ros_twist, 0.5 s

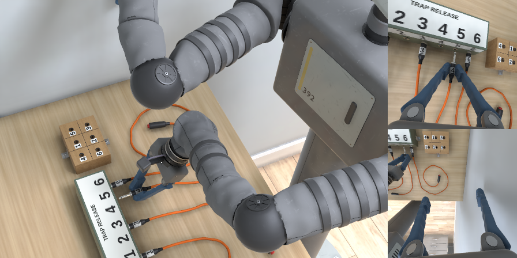R 268 -454 1101, 0 0 -100, 0 -100 0, 124. L 429 -206 812, 47 -21 -86, -18 -97 14, 12. Camera 798 433 2083, -37 -46 -81, -82 57 5

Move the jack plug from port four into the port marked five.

right_twist: {linear: {x: 0.000, y: 0.000, z: 0.000}, angular: {x: 0.00, y: 0.00, z: 0.00}}
right_gripper: {position: 0.124}
left_twist: {linear: {x: 0.052, y: -0.010, z: 0.000}, angular: {x: 0.00, y: 0.00, z: 0.00}}
left_gripper: {position: 0.000}
